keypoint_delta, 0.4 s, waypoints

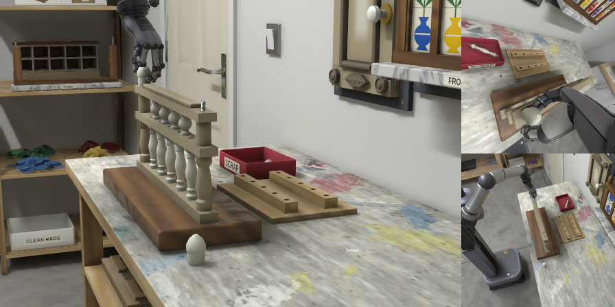R -176 126 1464, -22 95 23, 66 31 -68, 37, tips 13 14 104, 20 63 105, 6 64 106, -8 34 53. Base. Camera 364, 0 20 98, 100 0 0

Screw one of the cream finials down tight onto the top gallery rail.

R507500511470498464500501492t500500500i500500500m500501500r500500501 B500500500
